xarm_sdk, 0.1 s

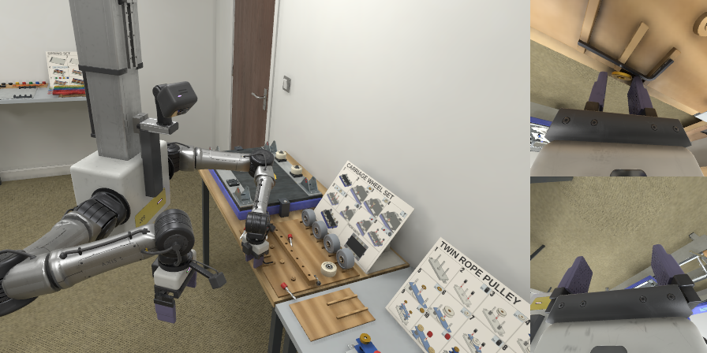R 406 -448 315, 0 0 -100, 0 -100 0, 94. L 456 68 14, -1 4 -100, 82 -57 -4, 35. Base. Camera 689 -986 932, -18 87 -46, 97 23 7
right.set_servo_cartesian([406.4, -448.1, 315.4, 179.9, 0.0, 0.1])
right.set_gripper_position(850)
left.set_servo_cartesian([455.7, 68.3, 14.3, -177.9, -1.6, 55.5])
left.set_gripper_position(314)
base.move(0.0, 0.0, 0.0)

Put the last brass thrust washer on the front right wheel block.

right.set_servo_cartesian([406.4, -448.0, 315.3, 179.9, 0.0, 0.1])
left.set_servo_cartesian([455.2, 69.6, 13.3, -179.4, -0.2, 50.5])
base.move(-0.1, 0.2, 0.0)
